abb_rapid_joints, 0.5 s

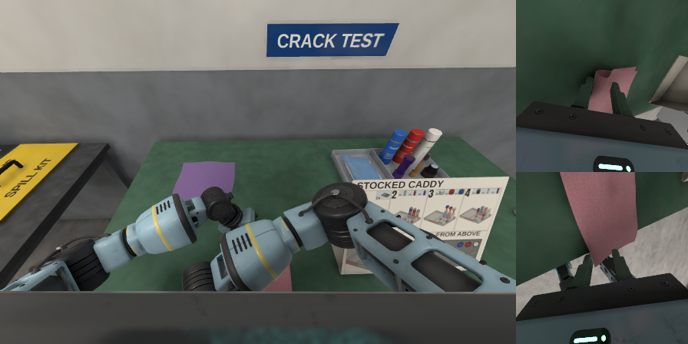R joints 75 -11 -116 95 -104 99 114, 198 11 31, 1 -48 -88, 1 -88 48, 36. L joints 49 25 -67 94 62 -67 -123, 396 15 29, 0 -47 -88, 1 -88 47, 32. Torso joints 516. Base. Head 0 46. Camera 94 0 642, 70 0 -72, 0 -100 0
T_ROB_R: MoveAbsJ [74.6,-11.0,-116.1,95.1,-104.2,98.7,114.0], vmax, fine, tool0;
T_ROB_R: g_MoveTo 35.7;
T_ROB_L: MoveAbsJ [48.9,24.9,-67.0,94.0,61.7,-66.9,-122.9], vmax, fine, tool0;
T_ROB_L: g_MoveTo 32.4;
Set_torso [516.0];
Set_base [0.0,0.0,0.0];
Set_head [0.1,45.8];

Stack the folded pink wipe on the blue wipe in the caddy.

T_ROB_R: MoveAbsJ [79.3,-5.3,-111.5,104.6,-103.2,98.7,115.4], vmax, fine, tool0;
T_ROB_R: g_MoveTo 45.8;
T_ROB_L: MoveAbsJ [49.9,29.3,-65.1,100.2,63.3,-69.4,-120.5], vmax, fine, tool0;
T_ROB_L: g_MoveTo 41.5;
Set_head [0.0,45.8];
